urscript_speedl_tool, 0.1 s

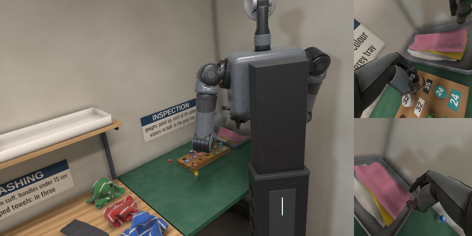R 323 658 1522, -6 99 10, 56 -5 83, 11, tips 17 27 124, 25 66 125, 6 43 74, -13 40 67. L 134 704 1471, 1 100 -1, 3 -1 -100, 27, tips 17 -25 124, 25 -68 125, 6 -68 124, -14 -43 56. Base. Camera 770, -4 34 94, 99 13 0

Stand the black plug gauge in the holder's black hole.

speedl(in_tool([0.000, 0.000, 0.000, 0.00, 0.00, 0.00]), a=5) # right
rq_move(224) # right
set_thumb([0.000, 0.000, 0.000]) # right
set_index([0.000, 0.000, 0.000]) # right
set_middle([0.000, 0.000, 0.000]) # right
set_ring([0.000, 0.000, 0.000]) # right
speedl(in_tool([-0.001, 0.000, 0.010, 0.00, 0.00, 0.00]), a=5) # left
rq_move(224) # left
set_thumb([0.000, 0.000, 0.000]) # left
set_index([0.000, 0.000, 0.000]) # left
set_middle([0.000, 0.000, 0.000]) # left
set_ring([0.000, 0.000, 0.000]) # left
set_base([0.000, 0.000, 0.00])
